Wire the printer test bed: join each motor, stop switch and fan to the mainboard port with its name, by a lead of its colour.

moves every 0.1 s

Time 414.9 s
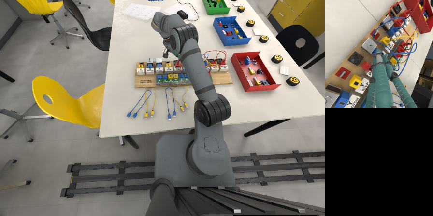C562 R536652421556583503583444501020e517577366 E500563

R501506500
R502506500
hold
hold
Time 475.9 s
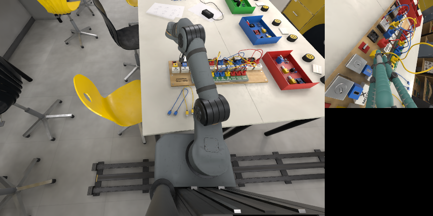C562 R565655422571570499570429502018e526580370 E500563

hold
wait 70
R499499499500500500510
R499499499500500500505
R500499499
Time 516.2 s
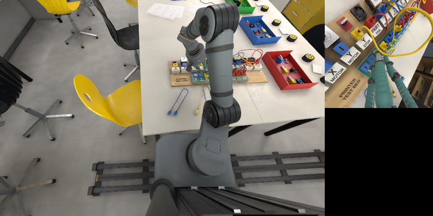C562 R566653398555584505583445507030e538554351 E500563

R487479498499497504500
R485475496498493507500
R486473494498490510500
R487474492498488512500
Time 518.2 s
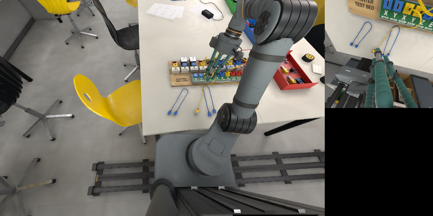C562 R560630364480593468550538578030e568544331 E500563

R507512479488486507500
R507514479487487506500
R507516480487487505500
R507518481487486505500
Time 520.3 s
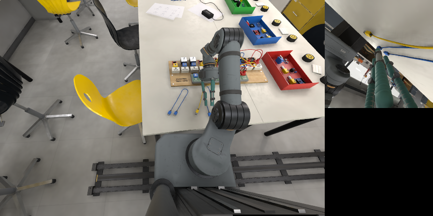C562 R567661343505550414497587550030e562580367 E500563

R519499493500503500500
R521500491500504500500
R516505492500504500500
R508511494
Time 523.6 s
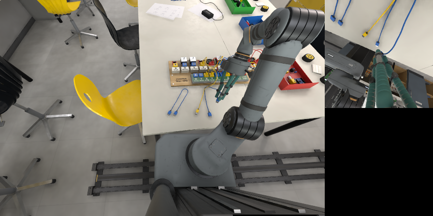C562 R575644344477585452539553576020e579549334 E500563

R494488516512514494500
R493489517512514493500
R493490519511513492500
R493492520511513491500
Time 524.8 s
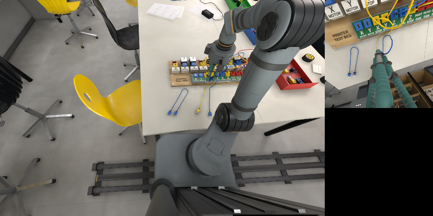C562 R565638372505600500587496549020e562538320 E500563

R491505528506514487500e480505519
R491507528505513487500
R491509529505513486500
R492511528504514486500
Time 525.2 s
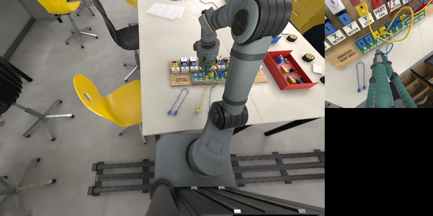C562 R561642386528596504592472527020e552541331 E500563

R492512527504514486500
R494513525503513486500
R495512522502512487500
R496510516502509491500
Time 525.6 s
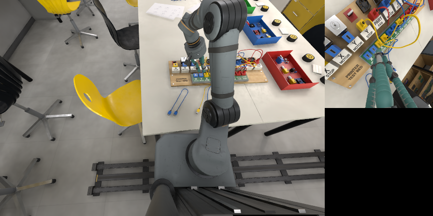C562 R559646395545589500589456510020e539550346 E500563

R497507511501506494500
hold
R500501501
hold
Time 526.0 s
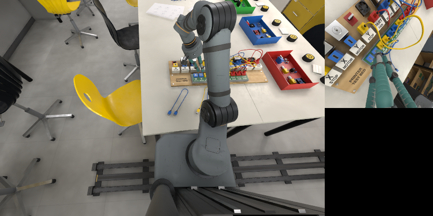C562 R558648398549587499587451505020e536553351 E500563

hold
hold
R500500500500500499500
hold
hold
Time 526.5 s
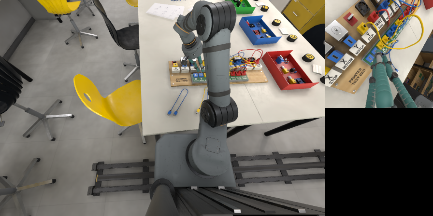C562 R558648398550587499587450505020e535553351 E500563

hold
hold
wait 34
R501505501502500500500
R502510501503500500500
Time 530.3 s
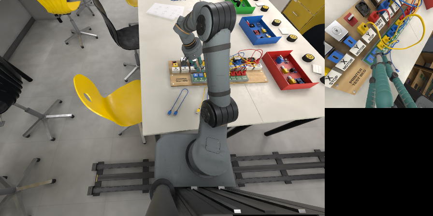C562 R558649398550587500586450504020e535553351 E500563

R502512500503499500500
R501511499
R500509499
R500507500
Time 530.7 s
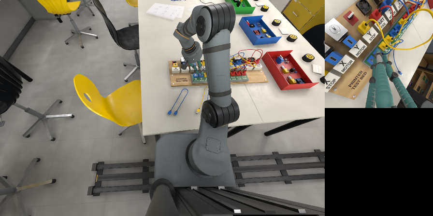C562 R559654398550586502586450504021e535554351 E500563

R501506500
R501505500
hold
hold
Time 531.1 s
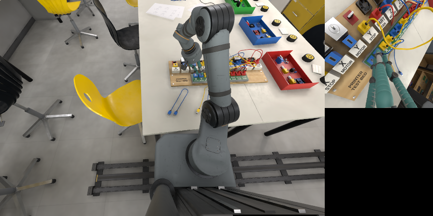C562 R559654398551586503586449504020e535555352 E500563

hold
R502507501
R502510500
R502512500
R502514500
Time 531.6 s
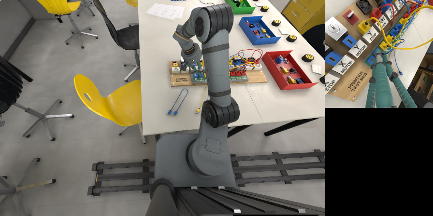C562 R559655399551586503586449504020e535556353 E500563

hold
hold
hold
R503508500
R502504500
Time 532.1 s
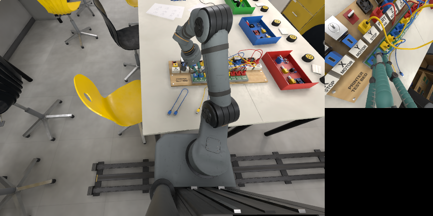C562 R559656399551586503586449504020e535556353 E500563

R501499500
R501498500
hold
hold
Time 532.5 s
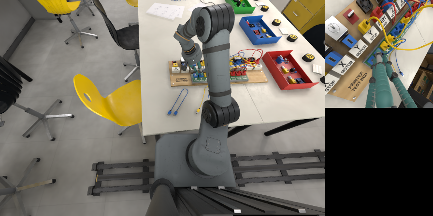C562 R559656398550587503587450504020e536555352 E500563

hold
hold
hold
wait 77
R500498499501500499510
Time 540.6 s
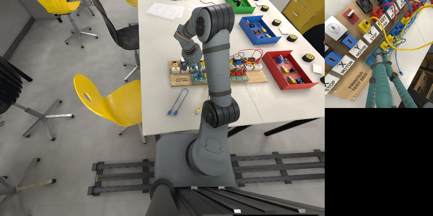C562 R559656398550587502587450504020e536555352 E500563

R500498499501500499505
hold
R499500500
R498500501
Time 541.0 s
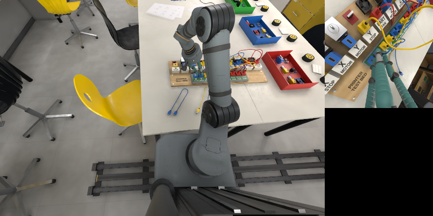C562 R559655398550586503586450504025e535555352 E500563

R497495500
R494489499500500501500
R490481499499498502500
R487475498499495504500
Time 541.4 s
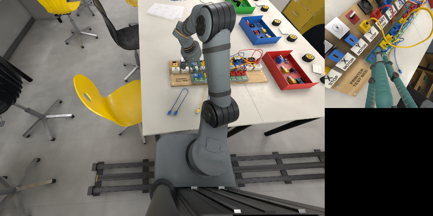C562 R556651398549587503587451505025e535553350 E500563

R486471496499492508500
R488471494498489511500
R491472492497488513500
R493474491497487513500
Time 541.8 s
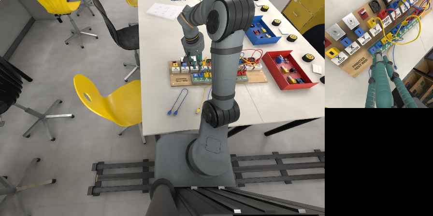C562 R551640396537593507591462517026e540545339 E500563

R496477490496487513500
R499480488495486513500
R502484487495486513500
R504486486494487513500
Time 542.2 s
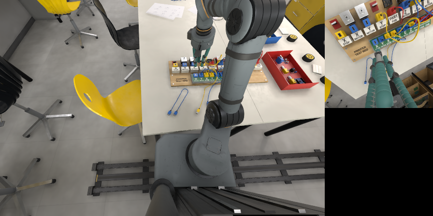C562 R550631391517598507591481537025e550540330 E500563

R506489484493487512500
R508492484493486511500
R510496483493486511500
R511498483492487511500
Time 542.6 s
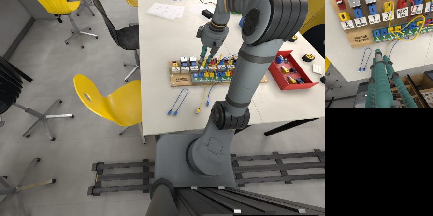C562 R553626383497600498582504558025e558540327 E500563

R512501482491487510500
R512504482490486510500
R512507482490486510500
R513510482490486509500
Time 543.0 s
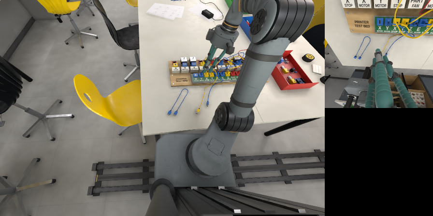C562 R557627376484598484569522569025e565543332 E500563

R513513482489486508500
R513515483489487508500
R512518484489487507500
R512521484488486506500
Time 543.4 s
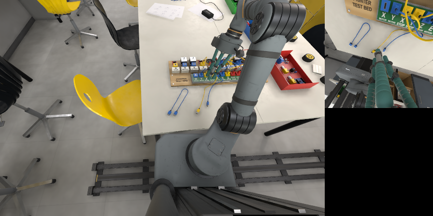C562 R563633369477591466550541576025e571549340 E500563

R510524484488486506500
R508526486488486505500
R507529487488486504500
R506531488488487504500
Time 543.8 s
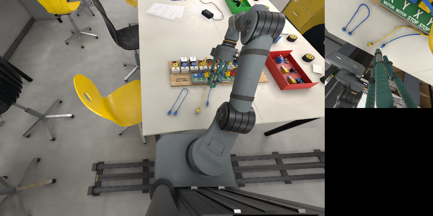C562 R567645362479579443527561575025e573561352 E500563

R504532490488487503500
R503530491489488502500
R501523494492492501500
R500515497496495501500
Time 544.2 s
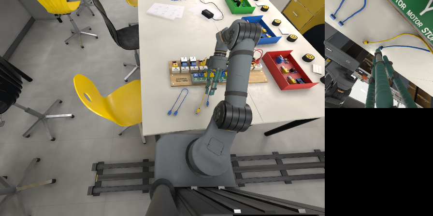C562 R568657358486568428513573567026e571574363 E500563

R501507499
R500501500500499500500
hold
R500500500
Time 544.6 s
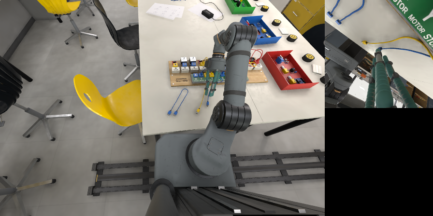C562 R569659358488567427511574566025e570576364 E500563

hold
R500501497500500500497
R499503490
R498506484
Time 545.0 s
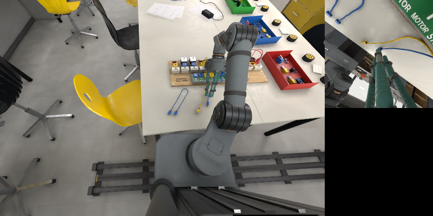C562 R568659356488567427511574566022e570575363 E500563

R498510482
R498513484
R499513490
R500511495
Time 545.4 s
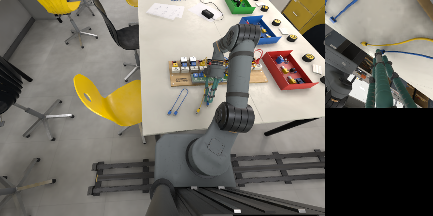C562 R568664350488567426511575566022e571574362 E500563

R499508499
R500505500500500500478
R500504501
R500503501
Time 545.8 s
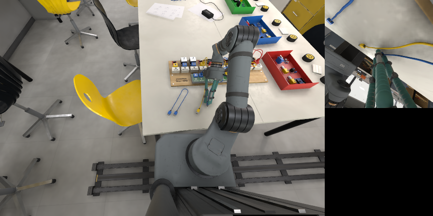C562 R568667349488567426511575566018e571576363 E500563

hold
hold
hold
hold
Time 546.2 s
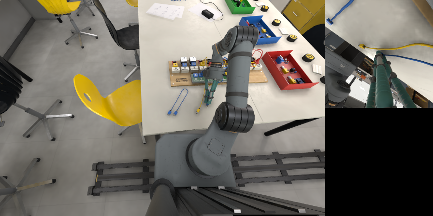C562 R568667349488566426511575566013e571576363 E500563

hold
R500497500501500500500
R500492500
R500481500504499499500
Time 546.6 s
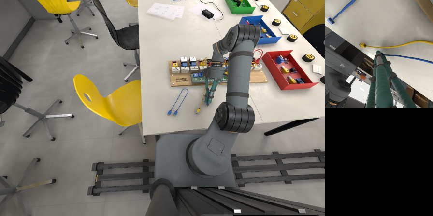C562 R568665349488568427511574567013e571575362 E500563

R499471501507499499500
R498462503511498499500e497459466
R498457505515497498500
R497456508516497498500
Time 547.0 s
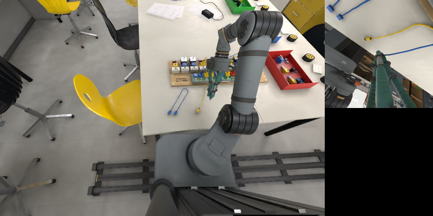C562 R567651350492579439510561579013e569557348 E500563

R495457511516497498500
R494461516516497498500
R494465520517497499500
R493468524518497499500
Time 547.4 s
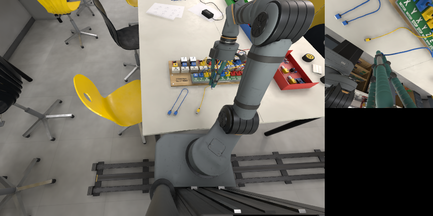C562 R565634357497592462508538592013e566544331 E500563

R492472528518497499500
R492476533518497499500
R492480536517497499500
R492485538518497499500
